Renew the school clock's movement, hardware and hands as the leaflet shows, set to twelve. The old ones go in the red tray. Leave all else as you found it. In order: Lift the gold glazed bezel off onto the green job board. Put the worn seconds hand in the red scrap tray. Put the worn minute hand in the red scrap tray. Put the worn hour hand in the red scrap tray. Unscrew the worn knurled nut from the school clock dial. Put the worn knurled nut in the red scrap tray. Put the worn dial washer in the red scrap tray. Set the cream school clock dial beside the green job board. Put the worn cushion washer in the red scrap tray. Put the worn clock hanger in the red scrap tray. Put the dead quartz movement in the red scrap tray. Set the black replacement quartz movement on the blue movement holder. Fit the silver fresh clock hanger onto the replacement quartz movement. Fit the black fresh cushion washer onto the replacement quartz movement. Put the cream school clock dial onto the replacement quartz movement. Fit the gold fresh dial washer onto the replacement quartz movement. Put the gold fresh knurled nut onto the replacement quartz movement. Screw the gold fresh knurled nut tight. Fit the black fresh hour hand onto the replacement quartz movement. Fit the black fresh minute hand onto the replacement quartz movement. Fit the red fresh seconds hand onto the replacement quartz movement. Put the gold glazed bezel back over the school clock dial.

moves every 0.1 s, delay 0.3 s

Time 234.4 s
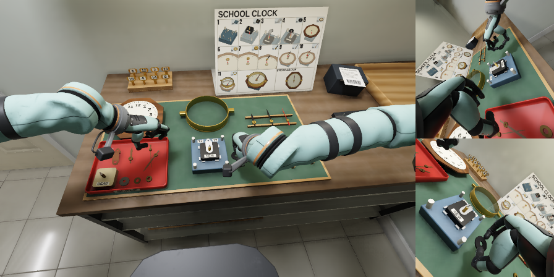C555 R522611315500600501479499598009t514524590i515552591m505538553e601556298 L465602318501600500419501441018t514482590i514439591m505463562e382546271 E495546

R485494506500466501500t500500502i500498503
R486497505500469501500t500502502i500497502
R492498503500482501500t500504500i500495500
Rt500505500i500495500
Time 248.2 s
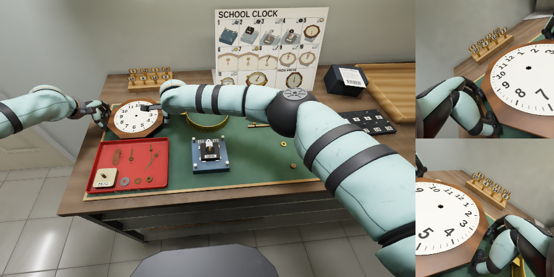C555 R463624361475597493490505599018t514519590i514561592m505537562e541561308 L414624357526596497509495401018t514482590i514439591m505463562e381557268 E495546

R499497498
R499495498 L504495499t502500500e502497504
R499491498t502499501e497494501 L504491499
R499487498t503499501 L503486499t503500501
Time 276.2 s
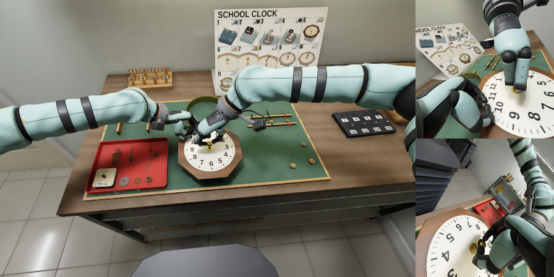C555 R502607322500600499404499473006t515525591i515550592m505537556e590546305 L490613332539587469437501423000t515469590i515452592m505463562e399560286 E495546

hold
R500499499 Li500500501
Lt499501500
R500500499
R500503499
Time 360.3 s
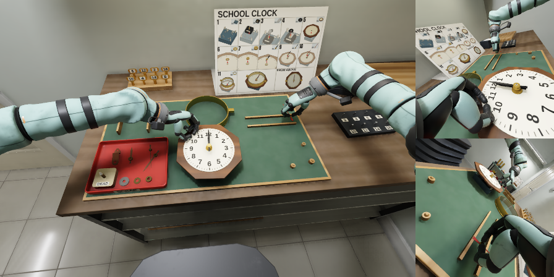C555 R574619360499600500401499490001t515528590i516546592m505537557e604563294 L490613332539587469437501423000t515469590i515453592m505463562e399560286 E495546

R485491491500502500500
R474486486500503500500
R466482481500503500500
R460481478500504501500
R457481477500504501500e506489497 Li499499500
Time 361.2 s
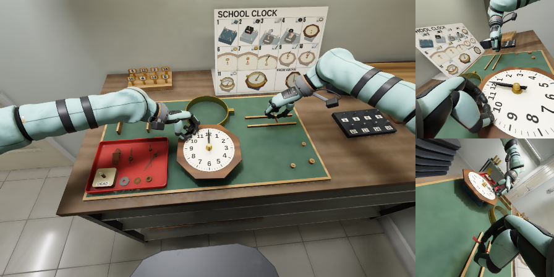C555 R556611351500600501400500496000t515528590i516546592m505537557e611558289 L490613332539587469437501423000t514469590i516452592m505463562e399560286 E495546

R453496475500504501500m500501499
R454498475500504501500
R454498475500503501500
R455498476500503501500 Li500500499
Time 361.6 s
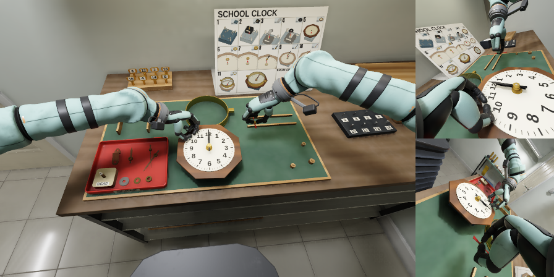C555 R534606339500600500400500502000t515528590i516546592m505537557e610556291 L490613332539587469437501423000t515469590i515452592m505463562e399560286 E495546

R458498477500503500500t501503499
R463499480500503500500
R474502486500502501500 Li500500501
R486505491500501501500e490503505 Li500500501
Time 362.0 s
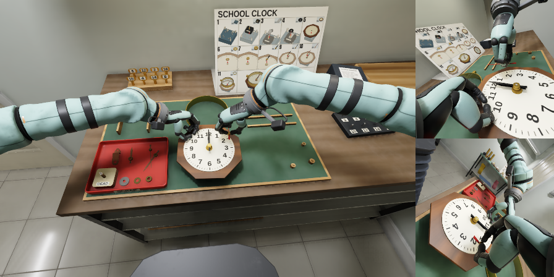C555 R514605328499600500400499508001t515529590i516546592m505537556e603556297 L490613332539587469437501423000t515469590i515452592m505463562e399560286 E495546

R494503496
Rm500499501
R500499499i500498499
hold
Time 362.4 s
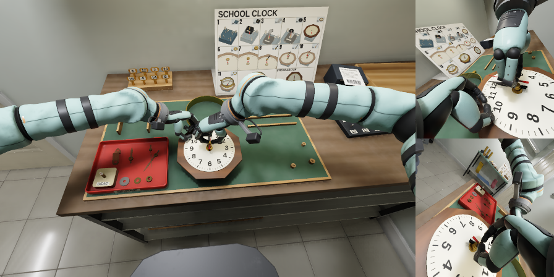C555 R502607322499600500401499511000t516529590i516546592m505537556e596557301 L490613332539587469437501423000t515469590i515452592m505463562e400560286 E495546

hold
hold
R501499499 Lt499501500
R502499499
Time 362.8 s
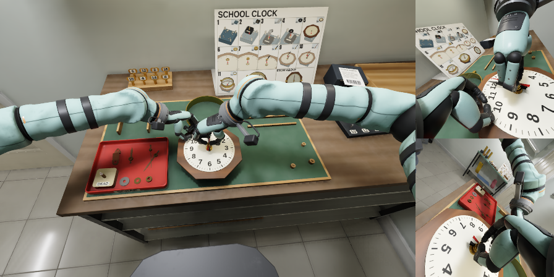C555 R501607322499600500401499511000t516529590i516546592m505537557e595557301 L490613332539587469437501423000t515469590i516452592m505463562e399560286 E495546

hold
hold
hold
R500498499500495500500
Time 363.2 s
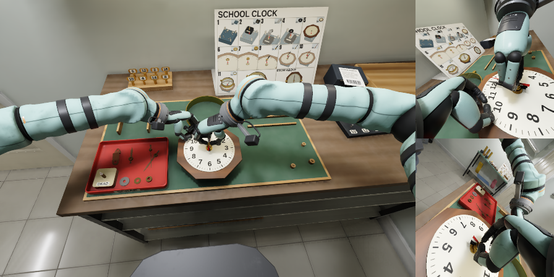C555 R502608322499600500401499511000t516529590i516546592m505537557e595557301 L490613332539587469437501423000t515469590i516452592m505463562e399560286 E495546

R500498499500491500500
R500499499500493500500
R500500499 Li499500500
R500501499
hold
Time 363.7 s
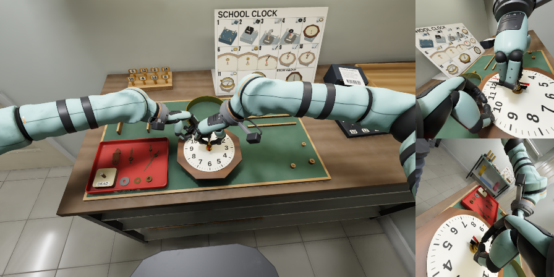C555 R502607322499600500400499504000t516529590i516546592m505537557e595558301 L490613332539587469437501423000t515469590i516452592m505463562e399560286 E495546

R500500499
hold
hold
Rt500502499i500498499
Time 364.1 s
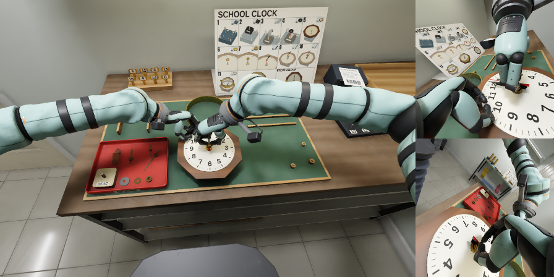C555 R502608322499600500400499502000t516529590i516546592m505537557e595558302 L490613332539587469437501423000t515469590i515452592m505463562e399560286 E495546

Rt500501500i500499500
Rt500499500i500501500
Rt500498500i500502500 Lt499500500
Rt500497500i500503500 Lt499500501
Rt500496500i500503500
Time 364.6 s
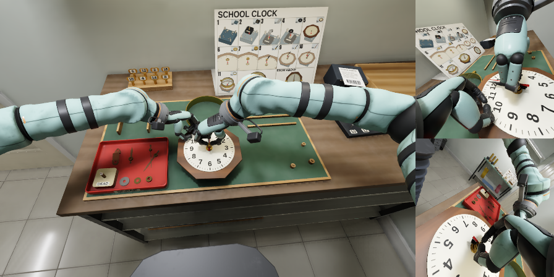C555 R502608322499600500400499502000t515529590i516546592m505537557e595558302 L490613332539587469437501423000t515469590i515452592m505463562e399560286 E495546

R500499499t500494501i499504500
Rt500494501
Li500500501
Rt500495501i500501500 Li500501500
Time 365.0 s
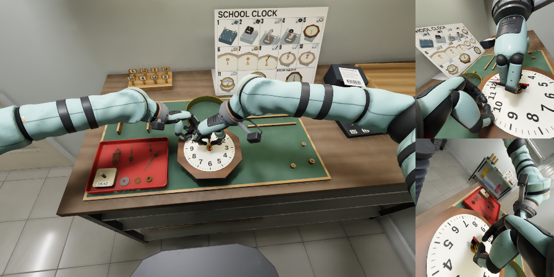C555 R502608322499600500400499502003t515527590i516549592m505537557e595558302 L490613332539587469437501423000t515469590i515452592m505463562e399560286 E495546

Li500500499
Rt500495501 Li500500499
Rt501495501
hold
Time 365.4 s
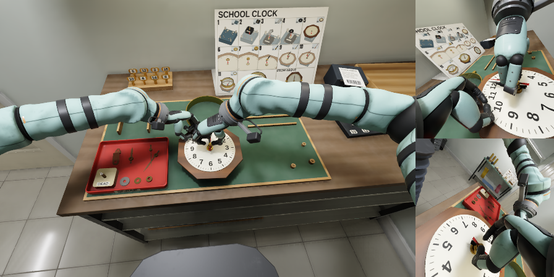C555 R502608322499600500400499502007t515524589i515552592m505537557e595558302 L490613332539587469437501423000t515468590i515452592m505463562e400560286 E495546

hold
Rt499489502i499507500m500500503
Rt499488502m500500504
Rt498487502m500500504 Lt498502500
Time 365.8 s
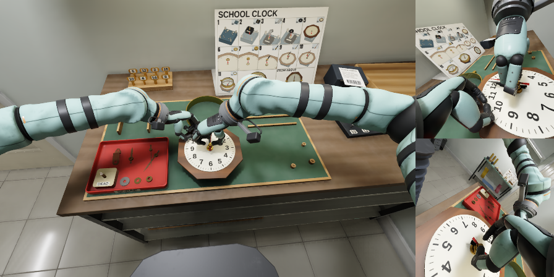C555 R502608322499600500400499502008t515524589i515552592m505537557e595558302 L490613332539587469437501423000t515468590i515452591m505463562e400560286 E495546

Rt499488502m500500503 Li500500501
Rt499488501
hold
Rt499488500
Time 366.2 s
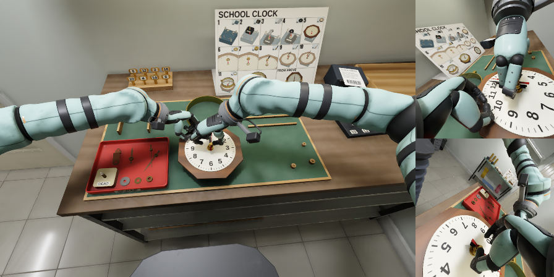C555 R502608322499600500400499502015t514520590i514558592m505536561e595558302 L490613332539587469437501423000t515468589i515452591m505463562e400560286 E495546

Rt500488500
Lt499502501
Rt500488500 Lt498502502
Rt500487500
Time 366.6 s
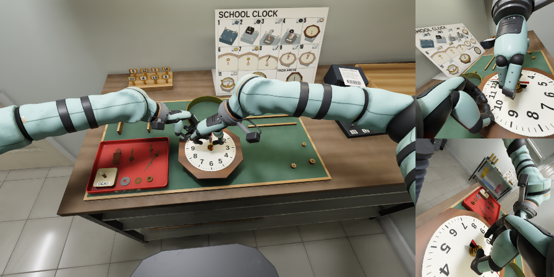C555 R501608322499600500400499502015t514519590i514559592m505536562e595558302 L490613332540587469437502423000t515468589i516452592m505463562e400560286 E495546

Li499499500
Rt500489499
Rt502495499 Lt500502501
Rt503498499
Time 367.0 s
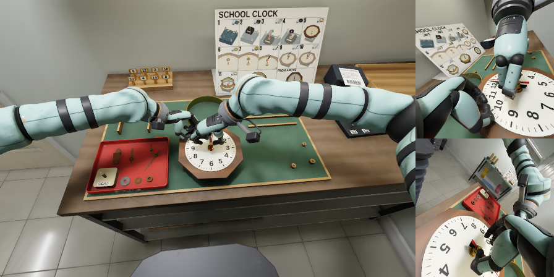C555 R502608322499600500400499502017t514518590i514559592m505536562e595558302 L490613332539587469437502423000t514468590i516452592m505463562e400560286 E495546

hold
Rt502498499 Li500501500
hold
Rt501499499
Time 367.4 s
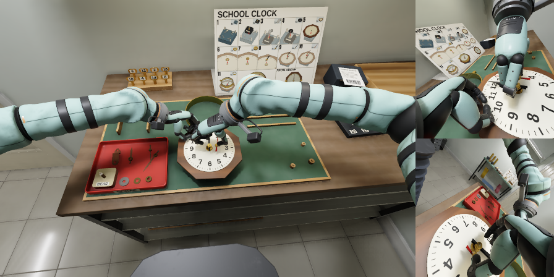C555 R502608322499600500400499502026t516509591i514559592m505536562e595558301 L490613332539587469437501423000t514470590i515452592m505463562e399560286 E495546

Rt501500499
Rt501499499 Lt500500501
hold
hold
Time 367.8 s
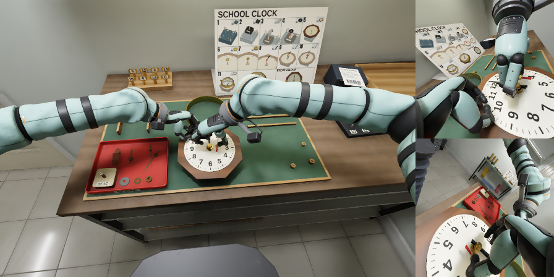C555 R502608322499600500400499502027t517508591i514559592m505536562e595558301 L490613332539587469437501423000t514470590i515452592m505463562e399560286 E495546

hold
Lt500501501
Rt500500499
Rt500499499
hold
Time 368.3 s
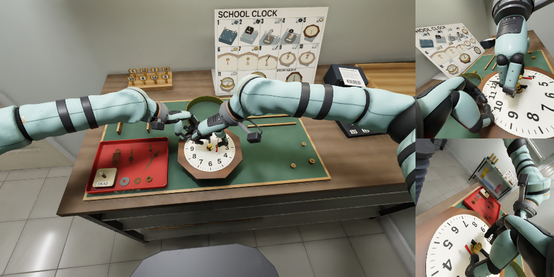C555 R502608322499600500400499502027t518508591i514559592m505536562e595558301 L490613332539587469437501423000t514469590i515452592m505463562e399560286 E495546

hold
hold
Rt500500499
hold
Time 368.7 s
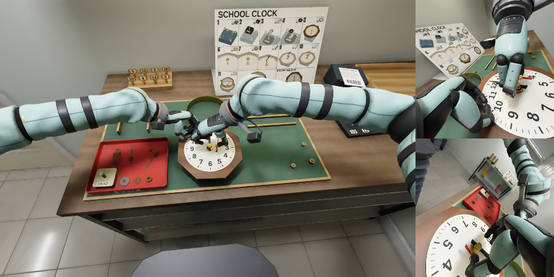C555 R502608322499600500400499502027t518508591i514559592m505536562e595558301 L490613332539587469437501423000t514469590i515452592m505463562e399560286 E495546

Rt500499499
Lt501500501
hold
hold
Lt500501500
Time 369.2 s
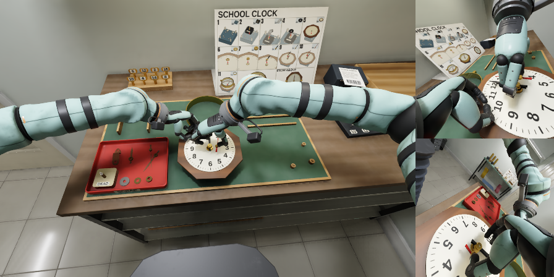C555 R502608322499600500400499502027t518508591i514559592m505536562e595558301 L490613332539587469437501423000t514469590i515452592m505463562e399560286 E495546

Rt500500499
Lt499501500
Li500499500
hold
hold
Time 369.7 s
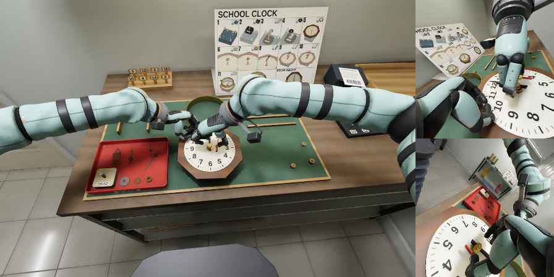C555 R502608322499600500400499502027t518508591i514559592m505536562e595558301 L490613332539587469437501423000t515469590i515453592m505463562e399560286 E495546

hold
hold
Lt499501500
hold
hold
hold
Lt499501501
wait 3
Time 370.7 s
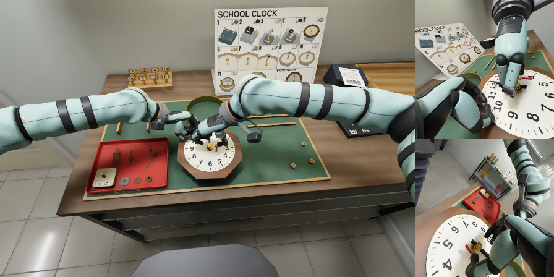C555 R502608322499600500400499502026t518509591i514559592m505536562e595558301 L490613332539587469437501423000t515469590i516452591m505463562e399560286 E495546

hold
hold
hold
hold
Lt499500500
hold
hold
hold
hold
hold
Li500501500
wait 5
Lt499500501
Li499500501
hold
hold
hold
Li500499499
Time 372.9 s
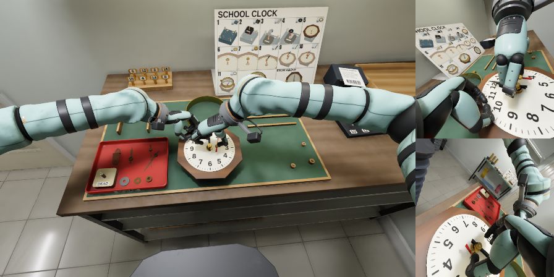C555 R502608322499600500400499502026t518509591i514559592m505536562e595558302 L490613332539587469437501423000t515469590i515452592m505463562e399560286 E495546

hold
hold
hold
Rt501500500 Lt499501500
hold
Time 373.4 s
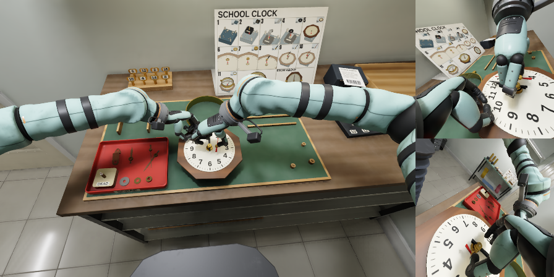C555 R502608322499600500400499502026t518509591i514559592m505536562e595558302 L490613332539587469437501423000t515469590i515452591m505463562e399560286 E495546

hold
hold
R500492499t498495500i499506500
R503486500t497495500
R513488502500499500500t496496499
